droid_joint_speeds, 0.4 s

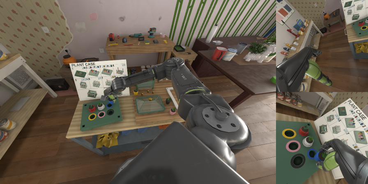R joints 80 45 -101 103 46 -51 61, 527 -154 89, -1 0 -100, 97 26 -1, 34, tips 16 22 124, 24 72 125, 7 72 125, -10 43 56, -22 42 51. L joints 69 124 -50 132 105 -63 15, 279 426 344, 0 0 -100, -100 0 0, 96, tips 15 12 123, 21 -106 124, 4 -106 125, -13 -107 122, -28 -104 102. Torso joints 459. Base. Head -39 48. Camera 84 -48 627, 53 -42 -74, -63 -78 0

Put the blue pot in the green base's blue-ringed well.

[-0.02, -0.20, -0.01, -0.13, -0.04, -0.03, 0.09, 0.80, 0.000, 0.000, 0.000, 0.000, 0.000, 0.000, 0.000, 0.000, 0.000, 0.000, 0.000, 0.000, 0.000, 0.000, 0.000, 0.00, 0.00, 0.01, -0.01, 0.01, -0.01, 0.00, 0.00, 0.000, 0.000, 0.000, 0.000, 0.000, 0.000, 0.000, 0.000, 0.000, 0.000, 0.000, 0.000, 0.000, 0.000, 0.000, -0.004, 0.000, 0.000, 0.000, 0.00, 0.00]
